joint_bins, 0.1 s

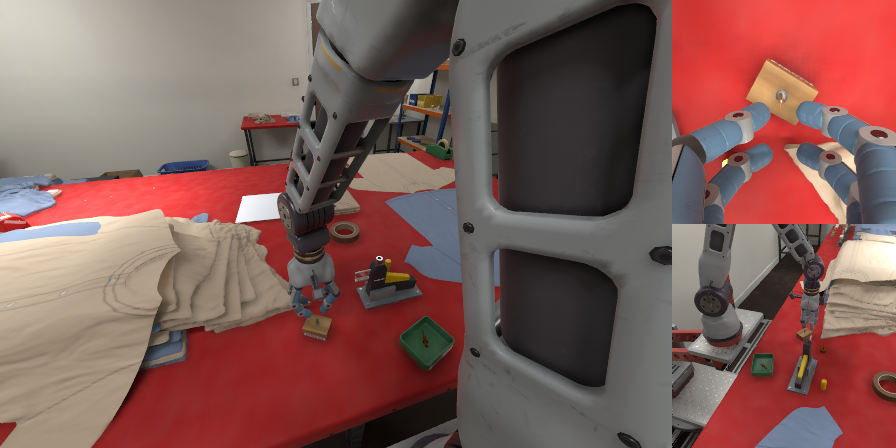R joints -18 13 133 0 34 -72, 665 117 77, 0 0 -100, 0 100 0, 19, tips 19 -17 146, 18 18 147, -18 18 147, -18 -17 146. Torso joints 336. Base. Camera 321 165 527, 80 -23 -55, -28 -96 0

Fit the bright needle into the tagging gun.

128 133 129 128 122 128 38 128 128 128 128 128 128 128 128 128 128 128 128 128 128 128 128
